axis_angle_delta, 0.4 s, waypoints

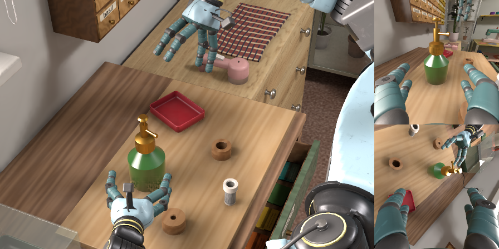R 524 -256 268, 19 55 -81, 42 70 58, 112, tips 19 -66 131, 19 66 131, -19 66 131, -19 -66 131. L 514 -6 109, 34 -93 -16, -94 -34 0, 101, tips 19 59 131, 19 -59 132, -19 -59 132, -19 59 132. Camera 22 765 1073, 33 -67 -66, -91 -42 -2

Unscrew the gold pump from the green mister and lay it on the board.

right position: 2.2 14.7 -0.9; rotation: -0.88 0.40 0.25 28.1; ring: 0.0 0.0 0.0
left position: -0.1 0.1 0.0; rotation: -0.78 -0.33 -0.53 0.1; gripper: 10.2; thumb: 0.0 0.1 0.0; index: 0.0 0.0 0.0; middle: 0.0 0.0 0.0; ring: 0.0 0.0 0.0
